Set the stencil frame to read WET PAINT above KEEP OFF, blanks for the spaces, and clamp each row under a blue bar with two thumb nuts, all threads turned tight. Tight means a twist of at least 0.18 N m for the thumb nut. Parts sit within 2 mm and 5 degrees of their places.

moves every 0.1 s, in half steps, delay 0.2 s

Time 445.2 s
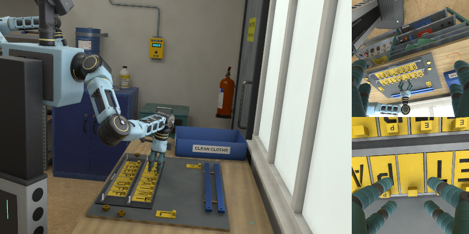C513 R486643627489599501517501599045t519469631i519530631m481528630r481471631e448587565 L363549701531594484545500589112t519566631i519434631m481434631r481566631e271511704

R631496445496602491500m500501500
R635498444494606491500m500501500
R635500444492606493500
R636500446492606493500
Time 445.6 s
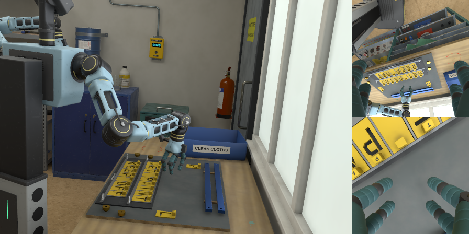C513 R506641620493600505563501577045t519469631i519531631m481530631r481470631e450589569 L363548701531594484545500589112t519566631i519434631m481434631r481566631e271511704

R636500446490606494500
R630502448490602494500
R607514456491586496500
R581524466493564495500
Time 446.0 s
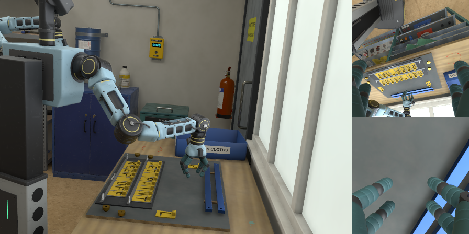C513 R529641612497600503596502529045t519469631i519531631m481531631r481470631e459589578 L363548701531594484545500589112t519566631i519434631m481434631r481566631e271511704

R546522478495540497500
hold
R507504494
hold
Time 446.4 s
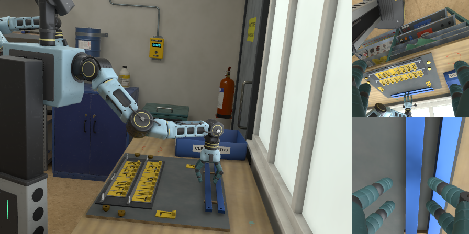C513 R542645607499600501600501494045t519469631i519531631m481531631r481470631e468585586 L364548701531594484545500589112t519566631i519434631m481434631r481566631e271511704

hold
hold
R498512500500500498500t500505500i500495500m500495500r500505500
R498524500
R496532499500498498500t500505500i500494500
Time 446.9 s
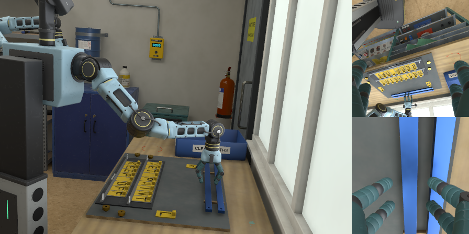C513 R542645607500600500600500492045t519469631i519531631m481531631r481470631e469585587 L363548701531594484545500589112t519566631i519434631m481434631r481566631e271511704

R496530499t500505500i500494500m500495500r500504500
R496520499t500505500i500494500r500504500
Rt500505500i500494500m500496500r500504500
Rt500505500i500494500m500496500r500504500
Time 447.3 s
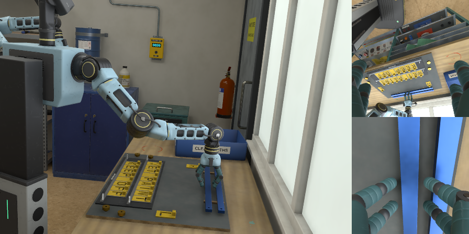C513 R542650607500600500600500493033t519475631i519524631m481526631r481474631e468585588 L363548701530594484545500589112t519566631i519434631m481434631r481566631e271511704

Rt500505500i500494500m500496500r500504500
Rt500505500i500494499m500496500r500504500
Rt500499500i500499499m500496500r500504500
Rm500496500r500504500
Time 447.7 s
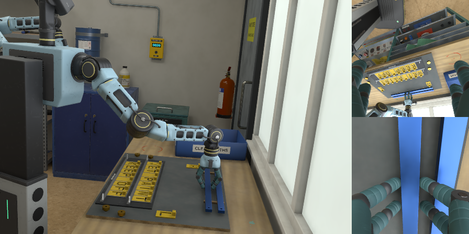C513 R542651607500600500600500493021t519481631i519519632m481521631r481479631e468586588 L363548701530594484545500589112t519566631i519434631m481434631r481566631e271511704

Rt500506498i500491497m500495498r500505498
Rt500516494i500477491m500481492r500519492
Rt500523490i500466483m500469484r500531484
Rt500524488i500464479m500466481r500534481
R498496500m500467481
hold
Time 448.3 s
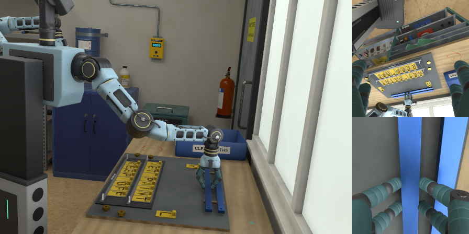C513 R542651607500600500600500493017t519483630i519517631m481516630r481483630e468586588 L363548701530594484545500589112t519566631i519434631m481434631r481566631e271511704

hold
R482468502
R460444503
R426436506
R395446506
R373464507
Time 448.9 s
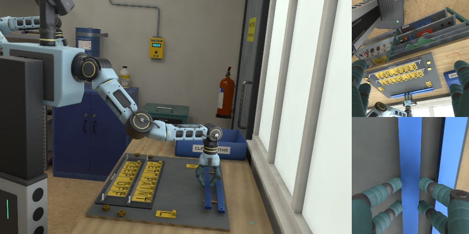C513 R540648607501600500600499493017t519483630i519517631m481516630r481483630e466587586 L364548701530594484545500589112t519566631i519434631m481434631r481566631e271511704

R364478507
R362490507
R363496509
R361498509
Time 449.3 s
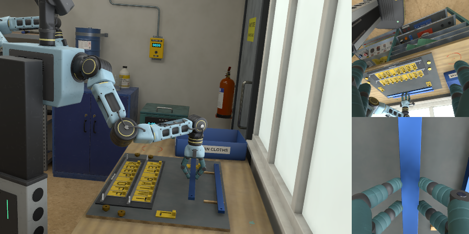C513 R523641609501600499600499493017t519483630i519517631m481516630r481483630e452593577 L363548700530594484545500589112t519566631i519434631m481434631r481566631e271511704

R361498509
R361496509
R361496509
R361496509
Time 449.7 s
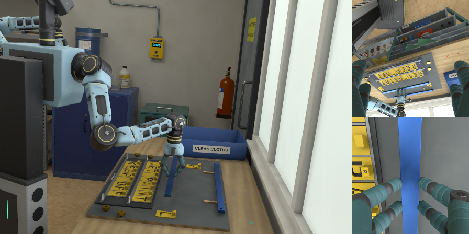C513 R501641610501600499600499493017t519483630i519517631m481516630r481483630e435596572 L364548701530594484545501589112t519566631i519434631m481434631r481566631e272511704

R367498510
R389500507
R417502506
R449502503
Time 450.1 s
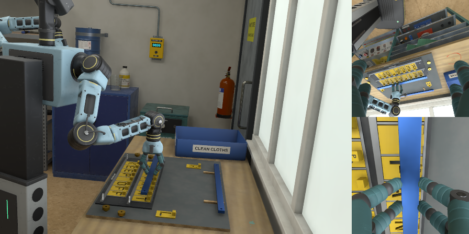C513 R479641611501600499600499493017t519483630i519517631m481516630r481483630e416595568 L363548701530594484545500589112t519566631i519434631m481434631r481566631e272511704

hold
R490500500
hold
hold
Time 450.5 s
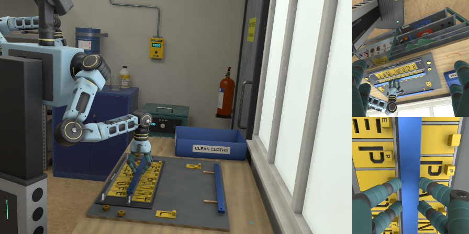C513 R469642612501600499600499493017t519483630i519517631m481516630r481483630e407592567 L363548701531594484545500589112t519566631i519434631m481434631r481566631e271511704

hold
R500500498t500523489i500464478
R500502500502500500500
R500504500
R500504500
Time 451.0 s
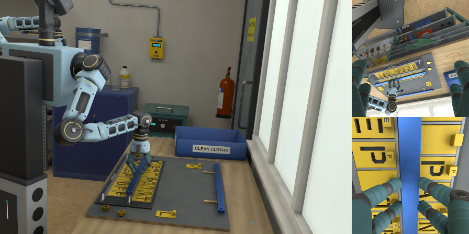C513 R468642612501600499600499493017t519483630i519517631m481516630r481483630e407592567 L363548701531594484545500589112t519566631i519434631m481434631r481566631e271511704

R500504498
R500506498
R498506498
R498506498
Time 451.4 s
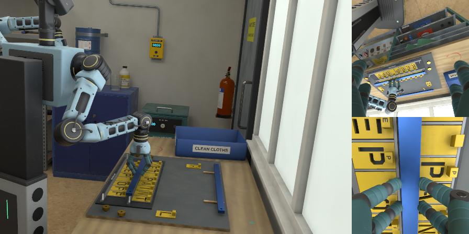C513 R468643612501600500600499493017t519483630i519517631m481516630r481483630e407592567 L363548701531594484545500589112t519566631i519434631m481434631r481566631e271511704

R500506498
R500506498
hold
hold
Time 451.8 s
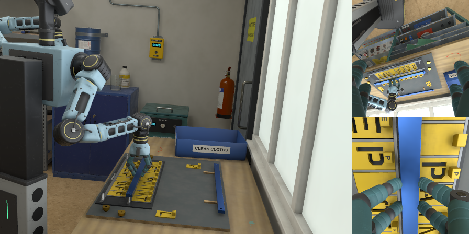C513 R468645612501600500600499493017t519483630i519517631m481516630r481483630e407592567 L363548701531594484545500589112t519566631i519434631m481434631r481566631e271511704

hold
hold
R498506500
R500514500
R500520500
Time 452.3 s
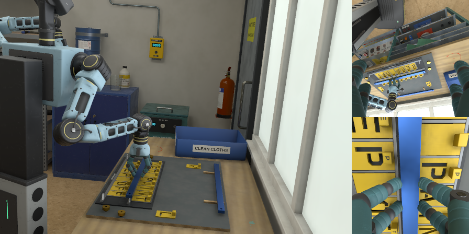C513 R468645612501600500600499493017t519483630i519517631m481516630r481483630e407592567 L363548701531594484545500589112t519566631i519434631m481434631r481566631e271511704

R500522500
R498520498
R498516498
R500510498502500500500
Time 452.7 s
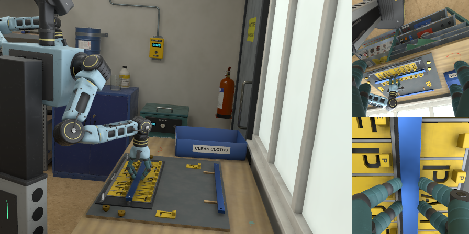C513 R468649612500600500600500493017t519483630i519517631m481516630r481483630e407593567 L363548701531594484545500589112t519566631i519434631m481434631r481566631e271511704

hold
hold
hold
Rt500518493i500471485m500475488r500526488
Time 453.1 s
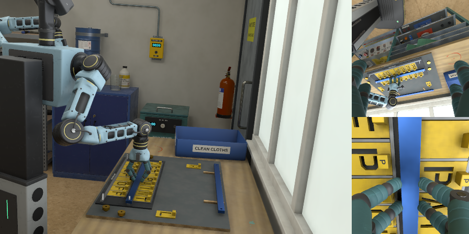C513 R468651612501600500600499493017t519483630i519517631m481516630r481483630e406593568 L363548701531594484545500589112t519566631i519434631m481434631r481566631e271511704

Rt500506498i500489496m500491497r500509497
Rt500499500i500501500m500501500r500499500
R500492500t500497500i500503500m500503500r500497500
R508470498t500496500i500505500m500505500r500496500
R520448498t500487500i500514500m500513500r500487500
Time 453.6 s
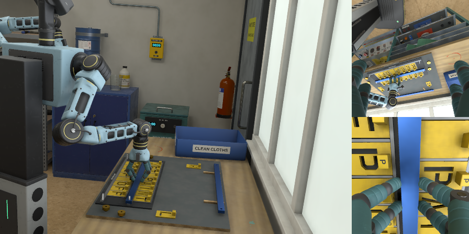C513 R468651612501600500600499493020t519481631i519517631m481518631r481481631e406593568 L363549701531594484545500589112t519566631i519434631m481434631r481566631e271511704

R556446494i500512500m500511500r500489500
R592460490t500493500i500508500r500493500
R629476489m500503500
R651488488
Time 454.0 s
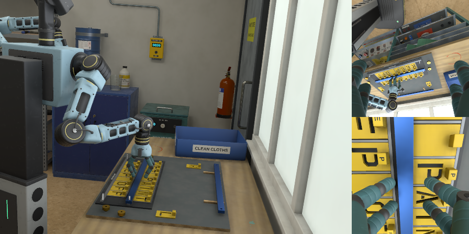C513 R471645612501600501600499493042t519470631i519528631m481528631r481471631e409593567 L363549701531594484545500589112t519566631i519434631m481434631r481566631e271511704

R663494485e640506525
R665496485
R665496485
R665496485
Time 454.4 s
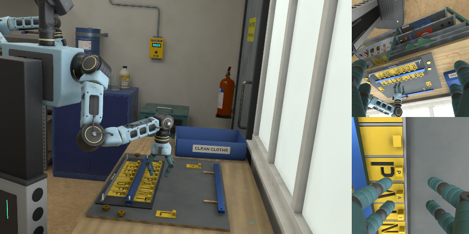C513 R494642611500600501600500493046t519469631i519531631m481530631r481469631e429597571 L363548701531594484545500589112t519566631i519434631m481434631r481566631e271511704

R665496485
R665496485
R665498485
R658500484
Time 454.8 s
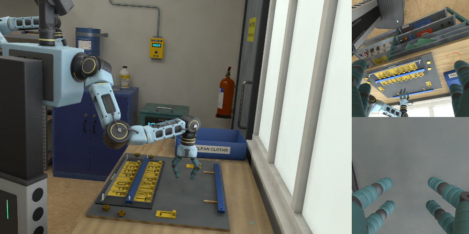C513 R520642609499600501600501493046t519469631i519531631m481530631r481469631e451593577 L363548701531594484545500589112t519566631i519434631m481434631r481566631e271511704

R632510484497502497500
R597518485
R555516488
hold
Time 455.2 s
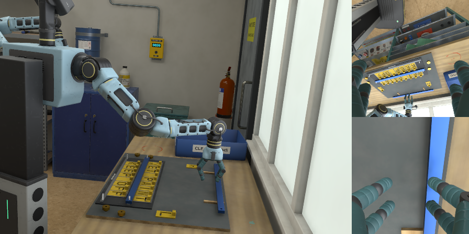C513 R546643608499600501600501493046t519469631i519531631m481530631r481469631e472582589 L364548701531594485545500589112t519566631i519434631m481434631r481566631e271511704

R507504494
hold
hold
hold
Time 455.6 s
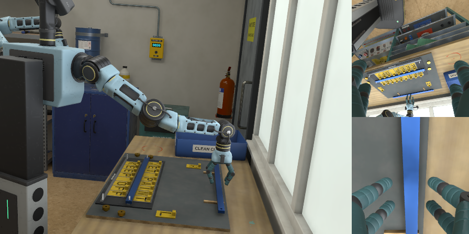C513 R553645606500600500600500492046t519469631i519531631m481530631r481469631e479576596 L363548701531594484545500589112t519566631i519434631m481434631r481566631e271511704

hold
R498512500t500505500i500495500m500495500r500505500
R496524499
R496532499t500505500i500495500r500505500
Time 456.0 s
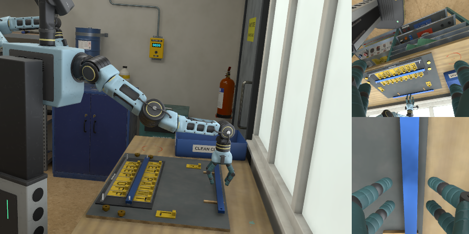C513 R553645606500600500600500493046t519469631i519531631m481530631r481469631e479576596 L363548701530594484545500589112t519566631i519434631m481434631r481566631e271511704

R496530499t500505500i500494500m500495500r500505500
R498520500t500505500i500494500m500495500r500505500
Rt500505500i500494500r500505500
Rt500505500i500494500m500495500r500505500
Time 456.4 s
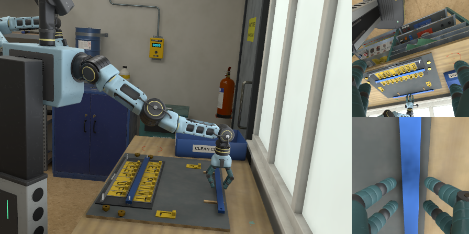C513 R553650606500600500600500493034t519475631i519525631m481525631r481475631e479575598 L363548701530594484545500589112t519566631i519434631m481434631r481566631e271511704

Rt500505500i500494500m500496500r500505500
Rt500505500i500494500m500496500r500505500
Rt500499500i500499499m500496500r500505500
Rt500504498i500491497m500493498r500507498
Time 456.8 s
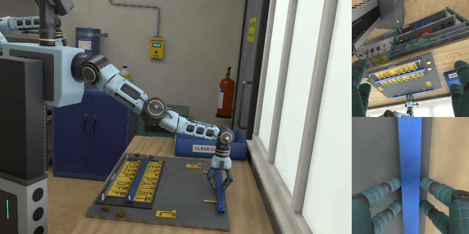C513 R553651606500600500600500493022t519481631i519519632m481520631r481481631e480575599 L363548701530594484545500589112t519566631i519434631m481434631r481566631e271511704

Rt500514494i500477490m500480492r500520491
Rt500522490i500466482m500469483r500531483
Rt500523489i500464479m500466481r500534480
Rm500467481
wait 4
R498496498
hold
hold
hold
R483462506500494500500
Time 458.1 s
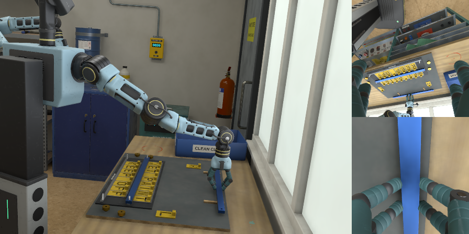C513 R553651606500600500600500493017t519483630i519517631m481517630r481483631e480575599 L363548701530594484545500589112t519566631i519434631m481434631r481566631e271511704

R466430513500488500500
R434414524500478500500
R405418533500468500500
R386440539500462502500
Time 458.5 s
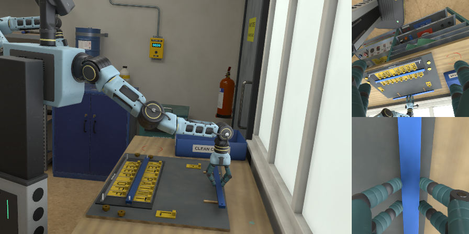C513 R551646608500600500600500496017t519483630i519517631m481517630r481484631e477578595 L364549701530594484545501589112t519566631i519434631m481434631r481566631e271511704

R378460543500460502500
R379480545502460502500
R379490546502460502500
R379494546502458502500
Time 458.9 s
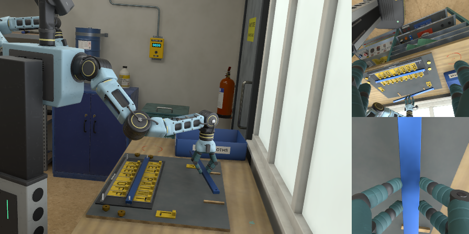C513 R534636614501600499599499516017t519483630i519517631m481517630r481484631e466586583 L363548701530594484545500589112t519566631i519434631m481434631r481566631e271511704

R379496546501458504500
R377496547501458504500
R377498547500458502500
R377498547502460502500
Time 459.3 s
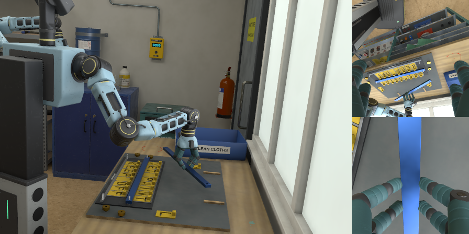C513 R515636621501600499592499538017t519483630i519517631m481517630r481484631e455591577 L364548701530594484545500589112t519566631i519434631m481434631r481566631e271511704

R379498546502460502500
R379496546503458503500
R379496546501458504500
R381498546500458502500
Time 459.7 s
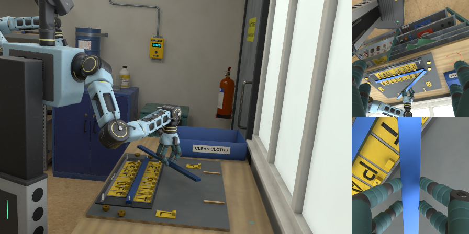C513 R496636629502600500581499558017t519483630i519517631m481517630r481484631e447593572 L363548701530594484545500589112t519566631i519434631m481434631r481566631e271511704

R385498545500460502500
R404498537502466502500
R426496528503474503500
R454496516
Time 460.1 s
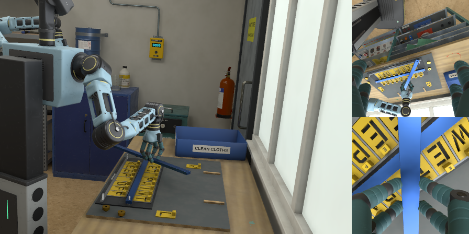C513 R478636636501600499566500575017t519483630i519517631m481517630r481484631e442593570 L363549701530594484545500589112t519566631i519434631m481434631r481566631e271511704

hold
Rt500521491
hold
hold
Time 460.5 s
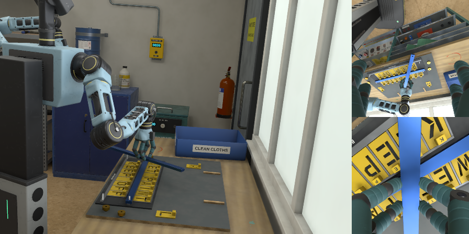C513 R471636639500600500559500581017t519483630i519517631m481517630r481484631e441593569 L363549701530594484545500589112t519566631i519434631m481434631r481566631e271511704

hold
hold
R498498498
R500500498
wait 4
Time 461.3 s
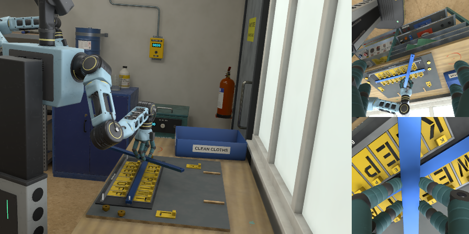C513 R471636639500600500559500581017t519483630i519517631m481517630r481484631e441593569 L363549701531594484545500589112t519566631i519434631m481434631r481566631e271511704

B502502495
B505506487
B509510476
B512514467
B516518458
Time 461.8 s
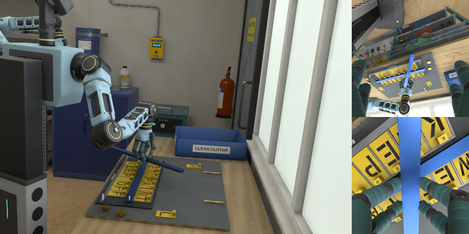C513 R471637638500600500561500580017t519483630i519517631m481517630r481484631e439593569 L364548701530594484546500589112t519566631i519434631m481434631r481566631e272511707

B519521450
B522523442
B525526435
B528529430
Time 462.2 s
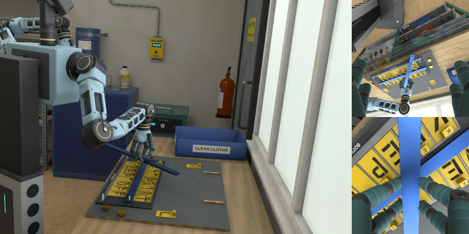C513 R469636634500600500570500572017t519483630i519517631m481517630r481484631e430593569 L371548710528594480556500583112t519566631i519434631m481434631r481566631e280511726

B530530425
B531531422
B531532419
B532533418
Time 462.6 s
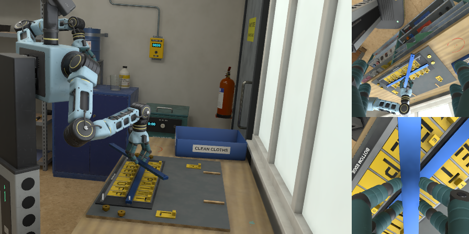C513 R465636627500600500583500556017t519483630i519517631m481517630r481484631e413593572 L384548722524594475572500569112t519566631i519434631m481434631r481566631e299511756

B532533418
B532532419
B531531422
B529530426
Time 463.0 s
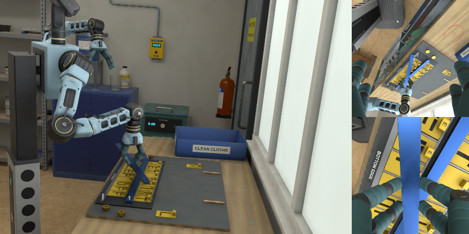C513 R458636621500600500594500534017t519483630i519517631m481517630r481484631e395593579 L403548732517594470587500550112t519566631i519434631m481434631r481566631e329511785

B527528430
R498498498500500500500 B525526436
B522524443
B519521450
